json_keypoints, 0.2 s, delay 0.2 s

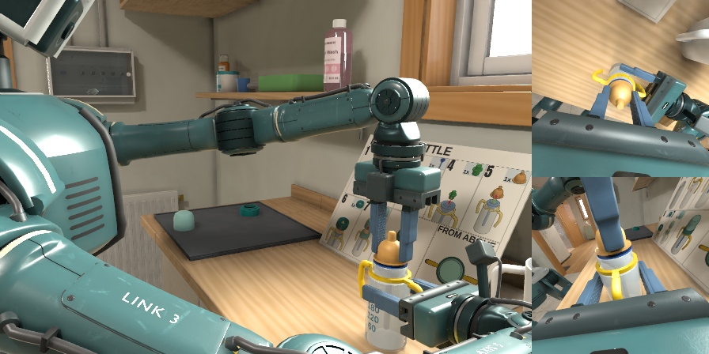R 533 -52 965, -30 95 -9, 95 30 1, 59. L 535 -52 1027, 1 -1 -100, 44 -90 1, 35. Base. Camera 230 -571 1244, 22 96 -19, 97 -22 0
{"right": {"points": [568.6, -166.3, 975.5, 495.3, -64.1, 964.4, 570.7, -40.5, 964.9]}, "left": {"points": [534.5, -51.2, 1146.9, 547.2, -77.4, 1027.3, 522.9, -27.6, 1026.6]}, "base": [0.0, 0.0, 0.000]}

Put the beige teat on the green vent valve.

{"right": {"points": [568.7, -166.3, 975.2, 501.4, -62.1, 964.1, 564.7, -42.3, 964.6]}, "left": {"points": [535.4, -51.2, 1143.7, 546.8, -74.8, 1024.0, 525.1, -30.2, 1023.4]}, "base": [-0.2, -0.1, 0.000]}
